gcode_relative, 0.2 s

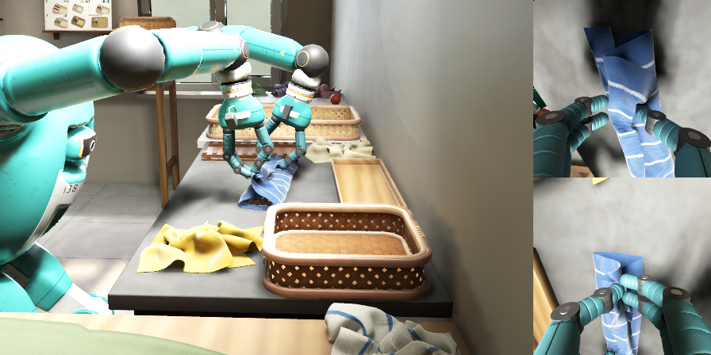R 530 -103 74, 18 -1 -98, -98 13 -18, 0, tips 0 -6 142, 12 6 145, -12 7 145. L 572 74 51, -34 0 -94, 86 -42 -31, 32, tips 0 25 146, 12 -24 147, -12 -24 147. Base. Camera 609 -1269 391, -4 96 -27, 100 4 0

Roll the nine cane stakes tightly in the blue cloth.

T2 G91 G1 X-7.6 Y3.4 Z0.6 A0.0 B0.0 C0.0 S31.4
